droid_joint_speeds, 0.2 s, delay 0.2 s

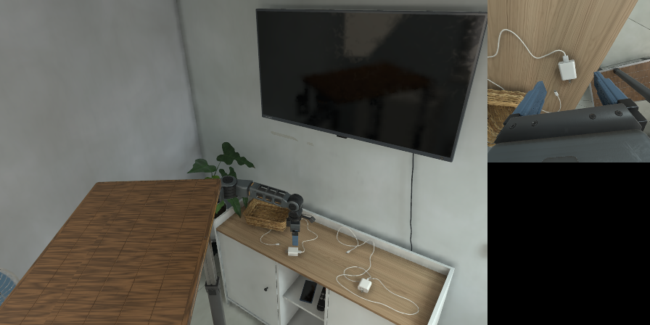R joints 38 91 96 75 88 84 -18, 504 -621 129, 0 0 -100, -100 7 0, 92. Torso joints 226. Camera -913 -553 1420, 86 10 -50, 7 -99 -8

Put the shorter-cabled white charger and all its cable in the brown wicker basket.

[-0.03, -0.22, 0.09, 0.00, 0.19, -0.14, 0.02, 0.28, 0.012]
